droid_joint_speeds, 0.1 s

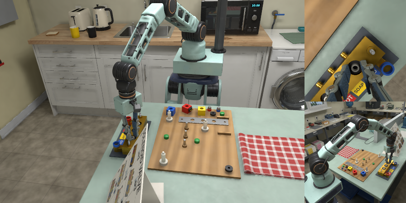R joints 19 54 4 71 -3 55 -74, 624 -177 68, 1 0 -100, 86 -51 1, 26. Torso joints 418. Base. Camera 1386 148 709, -82 -25 -51, -26 96 -5

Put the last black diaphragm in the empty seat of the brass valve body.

[0.00, -0.01, 0.00, -0.01, 0.00, 0.02, 0.00, 0.80, 0.000, 0.000, 0.000, 0.00]
